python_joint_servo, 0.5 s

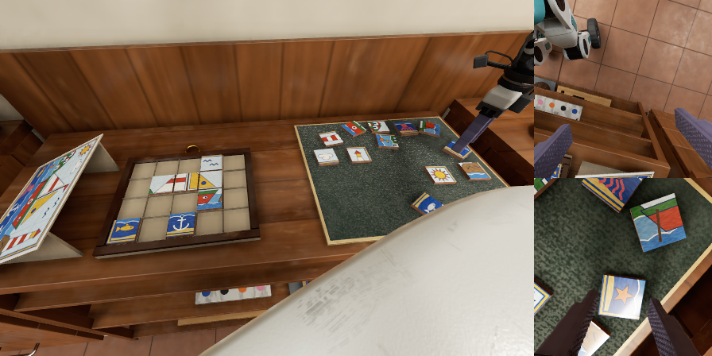R joints 82 91 -87 52 -87 86 -45, 281 -757 45, 0 0 -100, 10 -99 0, 63. L joints 167 77 -128 121 -56 115 -134, 279 359 284, 0 0 -100, 0 100 0, 128. Torso joints 362. Base. Head -30 50. Camera 137 -38 466, 56 -32 -77, -50 -87 0
right.servo_j([1.427, 1.593, -1.523, 0.911, -1.514, 1.499, -0.789])
right.gripper.move(0.063)
left.servo_j([2.918, 1.345, -2.226, 2.107, -0.983, 2.003, -2.341])
left.gripper.move(0.128)
torso.move(0.362)
base.move(0.000, 0.000, 0.000)
head.move(-0.522, 0.871)

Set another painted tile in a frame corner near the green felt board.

right.servo_j([1.386, 1.588, -1.557, 0.914, -1.468, 1.439, -0.786])
head.move(-0.519, 0.870)
